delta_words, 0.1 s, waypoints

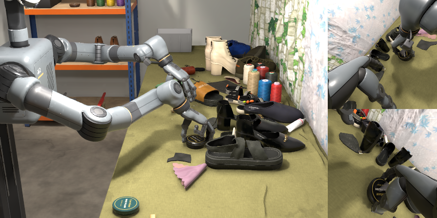R 108 770 1624, -4 100 -3, 100 4 7, 72, tips 17 3 124, 28 92 125, 6 91 124, -14 43 56. L 46 662 1798, -1 100 0, -92 -1 40, 96, tips 17 13 122, 29 -106 123, 6 -107 125, -13 -40 66. Camera 1538, -1 37 93, 100 2 0

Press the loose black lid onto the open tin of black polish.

R right 0 ccw 4 close 15t500519500i501491501m500491499r500499501 L right 0 tipnear 1t500500500i500501500m500500500r500500500
